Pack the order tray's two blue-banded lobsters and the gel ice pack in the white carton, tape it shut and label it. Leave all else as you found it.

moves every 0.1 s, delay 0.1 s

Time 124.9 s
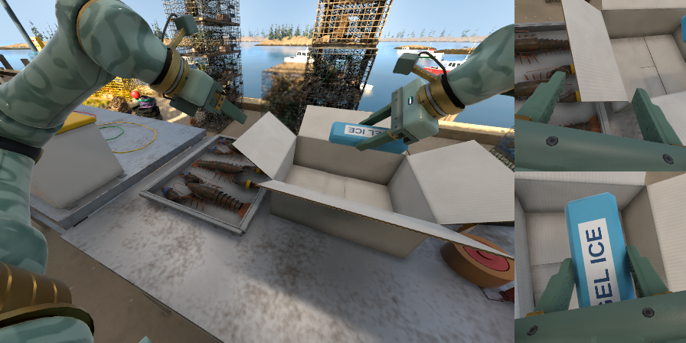C538 R564547349461575554534457584056e601520250 L485535349554564554571500429076e392535313 E531538

R519539506495502497500
R512542501493502498500
R508543499492502499500
R507544498492502498500
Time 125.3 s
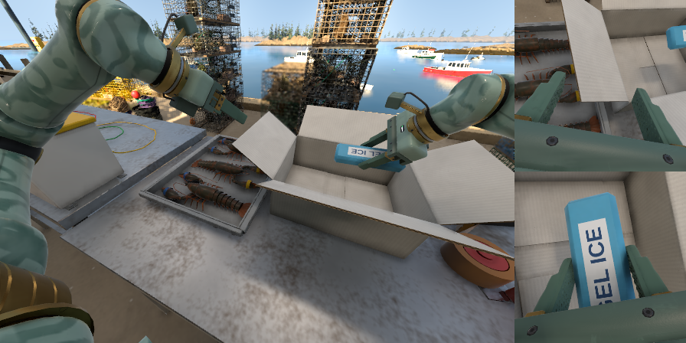C538 R572565352465581548535464586056e600527254 L485535349554564554571500429076e392535313 E531538

R507542497493502498500
R506539497494501499500
R505535497495501499500
R505529497497501499500
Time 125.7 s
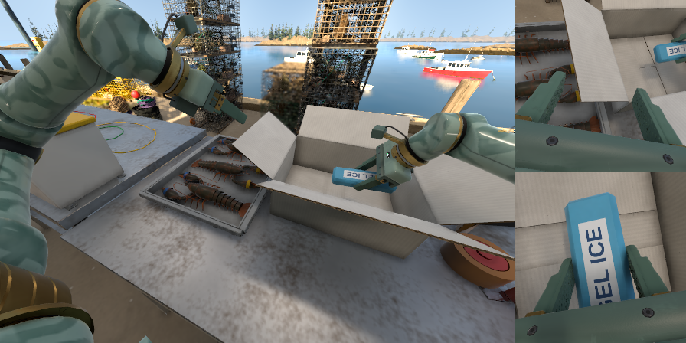C538 R575582351467585540537472589056e598535257 L485535349554564554571500429076e392535313 E531538

R505524497
R504521497
R504521497
R503519498
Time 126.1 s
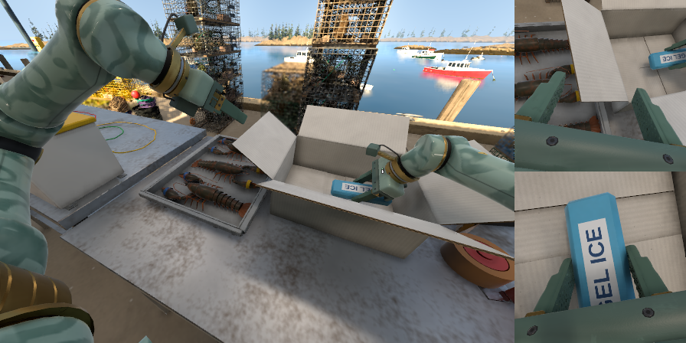C538 R578596350469587538537474589056e598541258 L485535349554564554571500429076e392535313 E531538

R502511498
R500502499500500500516
R500499499
hold
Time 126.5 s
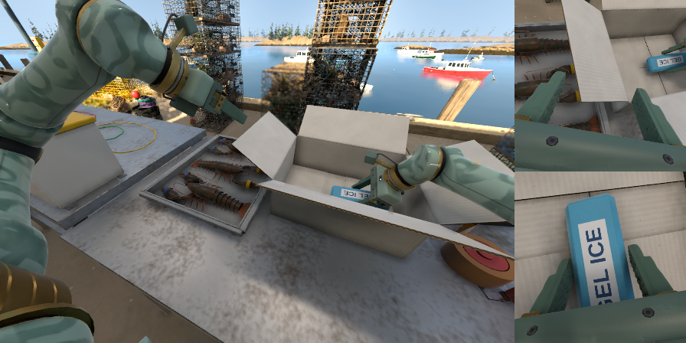C538 R578600350469587538537474589072e598545257 L485535349554564554571500429076e392535313 E531538

hold
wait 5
R499498499
hold
hold
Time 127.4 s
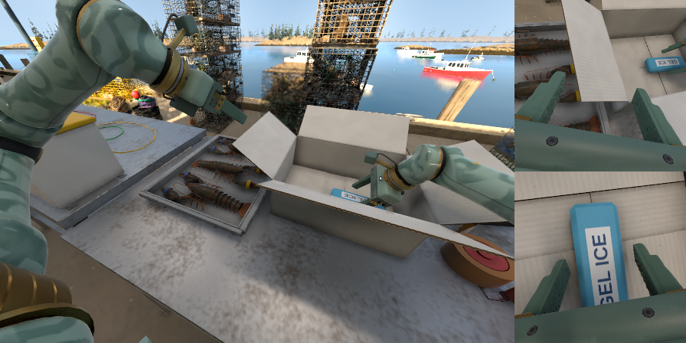C538 R578600350469587538537474589072e598545257 L485535349554564554571500429076e392535313 E531538

hold
Le499496499
Le497492497
L499498499e496491496
Le497490495
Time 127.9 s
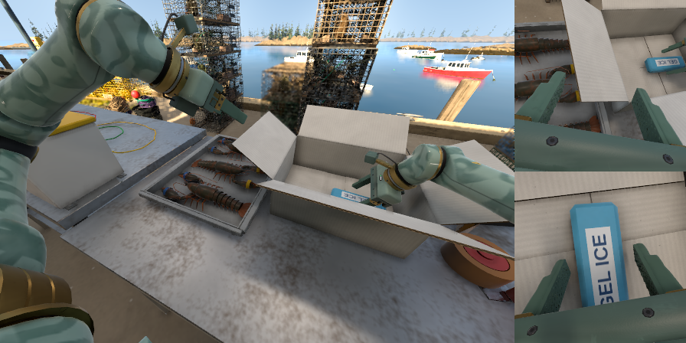C538 R578600350469587538537474589072e598544257 L485535349554564554571500429076e391534312 E531538

Le497490495
Le498492496
Le498491496
Re501500500 Le493480489
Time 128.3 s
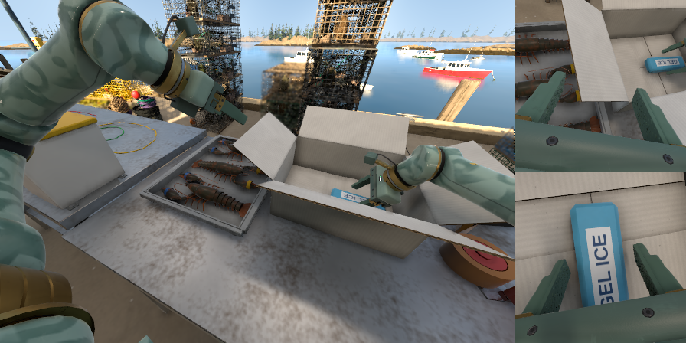C538 R578601350469587538537474589072e598545258 L485535349554564554571500429076e391533312 E531538

Le492477486
Le492482487
Le496487491
Le497489493
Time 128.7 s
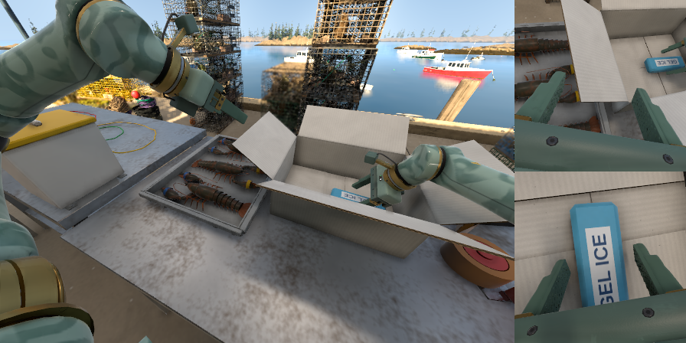C538 R578600350469587538537474589072e598544257 L485535349554564554571500429076e389526308 E531538

hold
hold
hold
R498477501 L491510502494490498500
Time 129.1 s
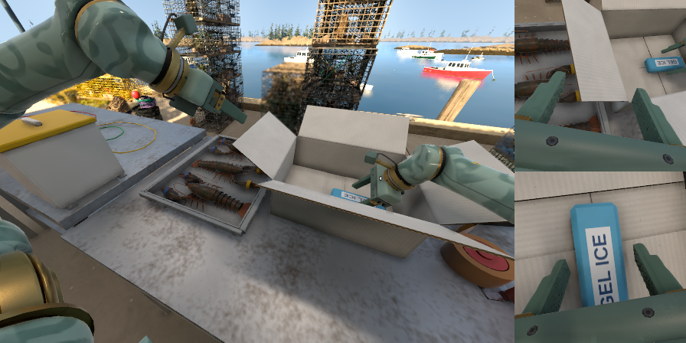C538 R578600350469587538537474589072e598545257 L485535349554564554571500429076e388524306 E531538

R495455502 L483520503489480495500e496514501
R493445502501500500500 L479524503487476493500e497519503
R492446502502499500500 L479526504487475493500e496517501
R492447500506499501500 L479525504487476493500
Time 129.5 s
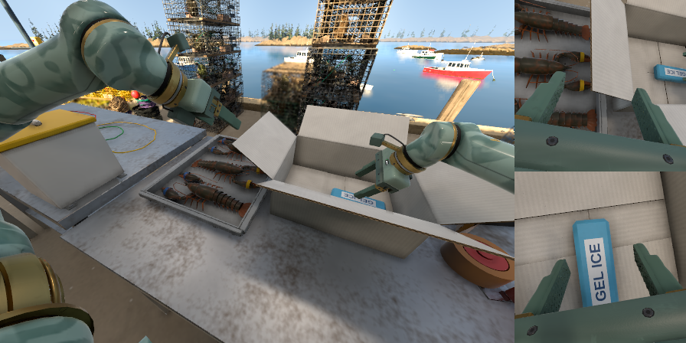C538 R577584351468587539537474589072e598536257 L479542350545568557585486449076e387529307 E531538

R492448498509498502500 L480524504487476494497
R492445497511498502500 L480525503486475494500
R493446495511499503500e512479481 L480525502487476494500
R497448487511504505500 L479524502487476493500
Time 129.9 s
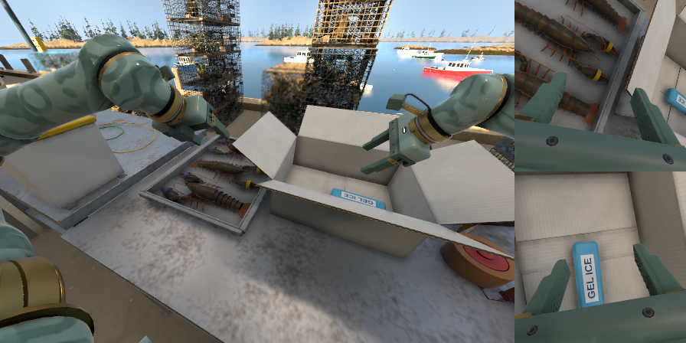C538 R573561350466581548536464586072e601526253 L470553352531576557595470488073e385533306 E531538

R502452478510511508500 L480524502487476493500
R511466468506519511500 L481525501487476494500
R518482462501524513503 L480525502487476494500
R521490460499526514500 L481524502487476494500
